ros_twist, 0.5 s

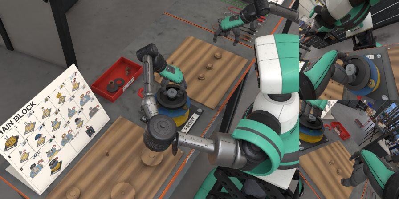R 363 -264 1104, 1 1 -100, 94 34 1, 47, tips 15 4 124, 15 89 126, 7 43 74, -10 40 66, -21 39 59. L 428 65 1038, 0 1 -100, 86 50 1, 39, tips 16 -18 125, 24 -73 125, 6 -73 125, -10 -43 56, -22 -42 51. Base. Camera 23 837 2048, 35 -53 -77, -83 -56 0

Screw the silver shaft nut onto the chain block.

right_twist: {linear: {x: 0.000, y: 0.000, z: 0.000}, angular: {x: 0.00, y: 0.00, z: 0.00}}
right_gripper: {position: 0.047}
right_thumb: {thumb_x: 0.000, thumb_y: 0.000, thumb_z: 0.000}
right_index: {index_x: 0.000, index_y: 0.000, index_z: 0.000}
right_middle: {middle_x: 0.000, middle_y: 0.000, middle_z: 0.000}
right_ring: {ring_x: 0.000, ring_y: 0.000, ring_z: 0.000}
right_little: {little_x: 0.000, little_y: 0.000, little_z: 0.000}
left_twist: {linear: {x: 0.000, y: -0.003, z: -0.002}, angular: {x: 0.00, y: -0.01, z: 2.04}}
left_gripper: {position: 0.043}
left_thumb: {thumb_x: -0.002, thumb_y: 0.002, thumb_z: 0.000}
left_index: {index_x: 0.000, index_y: -0.003, index_z: 0.000}
left_middle: {middle_x: 0.000, middle_y: -0.005, middle_z: 0.000}
left_ring: {ring_x: 0.000, ring_y: 0.005, ring_z: 0.013}
left_little: {little_x: -0.001, little_y: 0.004, little_z: 0.010}
cmd_vel: {linear: {x: 0.000, y: 0.000}, angular: {z: 0.000}}
